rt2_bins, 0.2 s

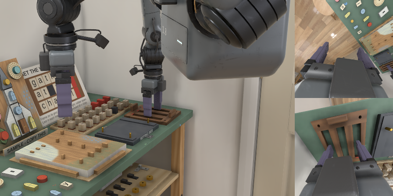R -1 -651 26, 0 -1 -100, 60 80 0, 75. L 318 -46 268, 0 0 -100, 0 -100 0, 94. Base. Camera 319 927 587, -18 -94 -31, -98 19 0

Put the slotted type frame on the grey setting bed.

0 128 128 122 128 128 128 160 128 128 128 128 128 128 0 128 128 128
